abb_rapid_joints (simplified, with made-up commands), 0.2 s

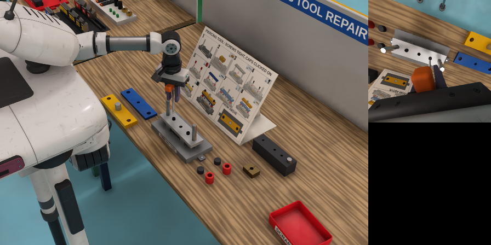R joints -83 108 84 114 70 87 -63, 640 175 171, 0 -2 -100, -53 85 -2, 21. Torso joints 660. Base. Camera -26 -871 1140, 42 62 -66, 82 -57 -1
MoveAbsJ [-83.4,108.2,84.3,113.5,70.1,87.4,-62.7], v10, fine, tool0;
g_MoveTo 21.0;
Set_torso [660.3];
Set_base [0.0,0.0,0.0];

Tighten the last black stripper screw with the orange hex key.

MoveAbsJ [-83.8,108.9,84.7,113.8,69.9,86.0,-92.1], v20, fine, tool0;
g_MoveTo 0.0;
